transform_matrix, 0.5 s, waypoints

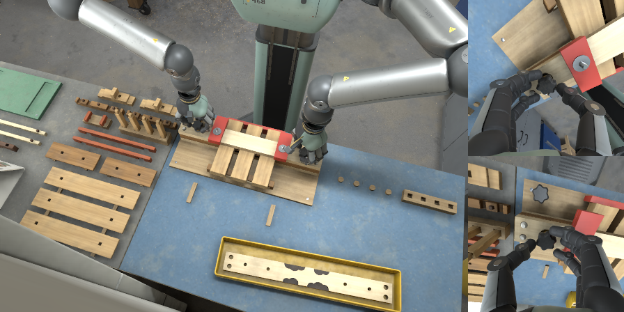R 370 -187 96, -1 1 -100, -27 96 1, 40, tips 0 -26 144, 23 14 143, 0 32 148, -23 19 145. L 371 163 95, -1 1 -100, -60 -80 0, 41, tips 0 26 144, 23 -15 144, 0 -32 147, -23 -16 144. Base. Camera 898 125 1064, -42 -15 -90, -29 96 -3
right matrix: -0.962 -0.271 -0.011 0.370 -0.271 0.962 0.007 -0.187 0.009 0.009 -1.000 0.096; gripper: 0.040; thumb: 0.000 -0.026 0.144; index: 0.023 0.014 0.143; middle: 0.000 0.032 0.148; ring: -0.023 0.019 0.145
left matrix: 0.798 -0.602 -0.010 0.371 -0.602 -0.799 0.005 0.163 -0.011 0.002 -1.000 0.095; gripper: 0.041; thumb: 0.000 0.026 0.144; index: 0.023 -0.015 0.144; middle: 0.000 -0.032 0.147; ring: -0.023 -0.016 0.144
base: 0.000 0.000 0.000

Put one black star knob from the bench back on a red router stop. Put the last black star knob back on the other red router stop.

right matrix: -0.651 -0.759 -0.014 0.354 -0.759 0.651 0.000 -0.192 0.009 0.011 -1.000 0.114; gripper: 0.039; thumb: 0.000 -0.029 0.145; index: 0.023 0.027 0.146; middle: 0.000 0.028 0.147; ring: -0.023 0.027 0.146
left matrix: 0.989 0.145 -0.002 0.357 0.145 -0.989 0.001 0.167 -0.002 -0.001 -1.000 0.115; thumb: 0.000 0.030 0.145; index: 0.023 -0.028 0.147; middle: 0.000 -0.029 0.147; ring: -0.023 -0.028 0.145
